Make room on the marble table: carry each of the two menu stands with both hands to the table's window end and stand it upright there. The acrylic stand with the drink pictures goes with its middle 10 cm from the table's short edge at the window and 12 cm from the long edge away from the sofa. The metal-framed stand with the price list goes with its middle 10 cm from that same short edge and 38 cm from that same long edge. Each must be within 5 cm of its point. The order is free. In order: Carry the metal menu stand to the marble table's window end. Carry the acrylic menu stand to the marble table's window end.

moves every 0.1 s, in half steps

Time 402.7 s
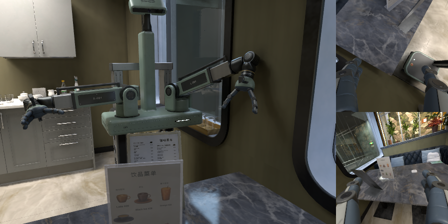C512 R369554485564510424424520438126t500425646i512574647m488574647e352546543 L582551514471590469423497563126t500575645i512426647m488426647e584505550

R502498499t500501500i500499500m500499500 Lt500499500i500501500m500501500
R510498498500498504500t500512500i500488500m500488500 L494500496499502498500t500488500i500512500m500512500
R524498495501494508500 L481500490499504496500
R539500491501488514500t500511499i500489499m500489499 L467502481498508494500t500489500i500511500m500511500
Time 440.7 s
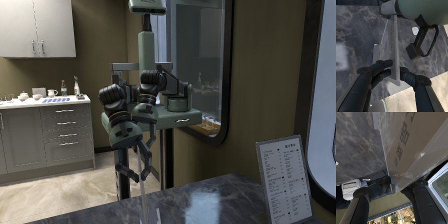C512 R481570387537577448592474528000t500492644i512507645m488507645e456526444 L477566426486587453403479489000t500510644i512495645m488492646e490517479

R502500499
R504488500498498505500 L503488503499500503500
R508474503498494511500 L506478504500500504500
R514462508497490519500 L513472510498498507500
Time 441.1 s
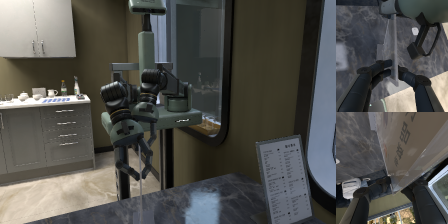C512 R482568387535579449593478530000t500492644i512507645m488507645e457524444 L477565426485587453403477489000t500509644i512494646m488493646e490516479

R521460515495488521500 L517472517498498507500
R528466521497490520500 L524478523498498507500
R528472523498492516500 L526482522
R522482517 L520486518500500504500
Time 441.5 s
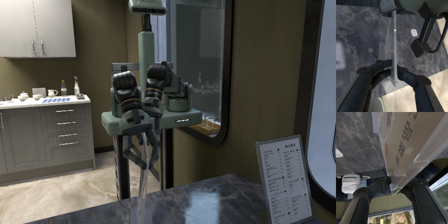C512 R486563391528582450593490535000t500492644i512507646m488506645e464517445 L481561429483586452404474488000t500509644i512494646m488493646e495514483

R510488509
hold
hold
hold
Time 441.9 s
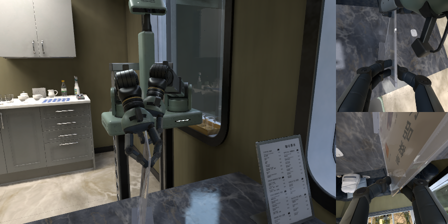C512 R487562391528582450593490536000t500492644i512507646m488506645e465516446 L482561430482586452404473488000t500509644i512494646m488493646e496513484

R501496502498498501500
hold
R501496502
L501496504
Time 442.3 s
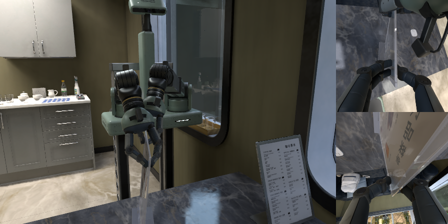C512 R487562391528581449593491536000t500492644i512507646m488506645e465516446 L482561430482586452404473488000t500509644i512494646m488493646e496513484

hold
hold
R513492510500506500500 L520492512501508502500
R523490519498514501500 L538490521500514500500
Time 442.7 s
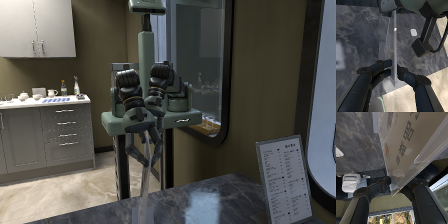C512 R487562391527582449593491535000t500492644i512507646m488506645e466516447 L482561430481586452404473489000t500509644i512494646m488493646e497513484

R538488530497522499500 L564490533500522500500
R545492538497526499500 L582494539499528498500
R556494549497532499500 L599498545499534498500
R563496557496536500500 L610502551497536499500
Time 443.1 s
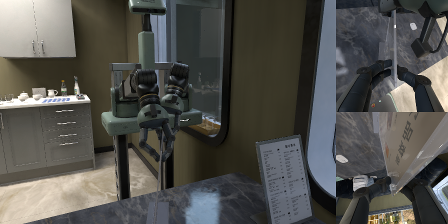C512 R496561399518581444598490517000t500492644i512507646m488506645e476516455 L498560438474586456404474507000t500509644i512494646m488493646e512513489

R570496563495536498500 L619502557497536497500
R574498568497534497500 L620502560499534496500t500471482i500523487
R575498572499530496500 L617502562500532496500
R580498572499528498500i500476486 L614502565500528496500
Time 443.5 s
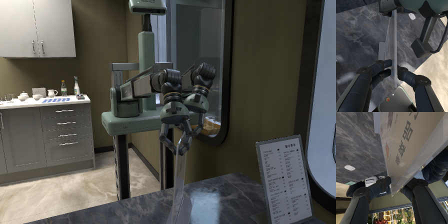C512 R507561409508580440599489499000t500492644i512507646m488506645e492517468 L516561447468586460406476525000t500509644i512494646m488493646e533514496

R583496575499522498500 L611502568501522497500
R589496579500518500500 L610500573503518497500
R592496582502512499500 L608500578503512497500
R595496583 L603498582
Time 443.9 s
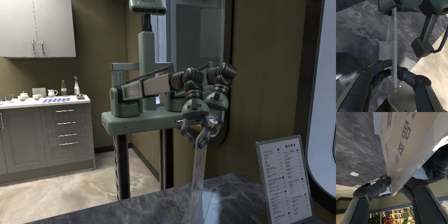C512 R523561422501580439598489487000t500492644i512507646m488506645e509517480 L536561459465586464409478536000t500509644i512494646m488493646e551514505

R597496582 L598498586506500498500
R597496584503496501500 L593498588506496498500
R599496584503492501500 L586498589506492498500
R599496582504486500500 L581498591506488498500
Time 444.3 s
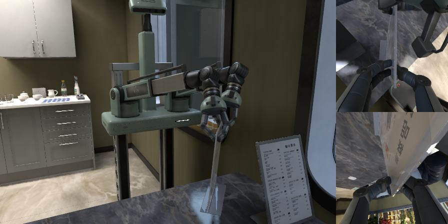C512 R543561439502580441599489488000t500492644i512507646m488506645e523517492 L555562476467587464408478532000t500509644i512494645m488493646e564514518

R599496582504482500500 L574496591506482498500
R599496582504478500500 L569496593506478498500
R599496582502472499500 L562498594506474498500
R597498584502468499500 L555500592506470498500
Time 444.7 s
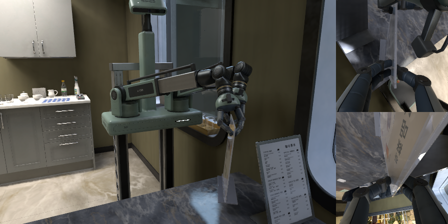C512 R561561454510581443599489502000t500492644i512507646m488506645e535516504 L568561493473588462404478518000t500509644i512494645m488493646e571514534

R597500582503466501500 L550502590506468498500
R597504582504464500500 L545504588506464498500
R592508580503462501500 L538510582506464498500
R583514575503462501500 L532516576504464500500
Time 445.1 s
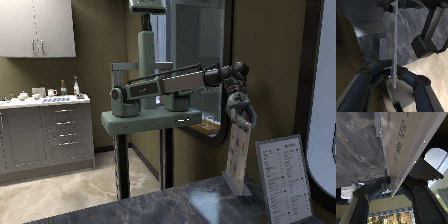C512 R578562469521582447597490523000t500491644i512507646m488506645e544516514 L577563508483589459402479496000t500509644i512494645m488493646e572515550

R571522567503464501500 L523524564504466500500
R559526557503468501500 L518528551504470500500
R542530542502476499500 L510532537504478500500
R528530528502484499500m500478488 L506532526504486499500
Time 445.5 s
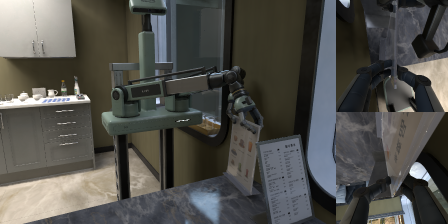C512 R589568479529583452591491540000t500491644i512507646m488506645e550520520 L580568517490590457405479479000t500509644i512494645m488493646e570519560

R515526516502490499500 L503526514502492499500
R507518508 L500520506
hold
hold
